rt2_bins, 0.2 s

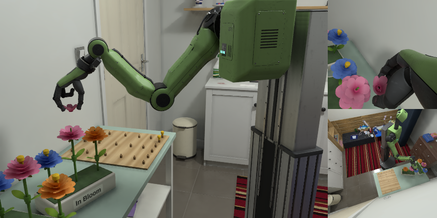R 633 -185 345, 0 0 -100, 100 -10 0, 35, tips 15 22 125, 23 72 126, 6 72 126, -10 40 67. Base. Camera 583 844 643, -25 -92 -30, -96 27 -1

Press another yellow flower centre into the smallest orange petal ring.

0 128 128 128 128 128 128 162 128 128 128 128 128 128 128 128 128 128 128 128 128 128 128
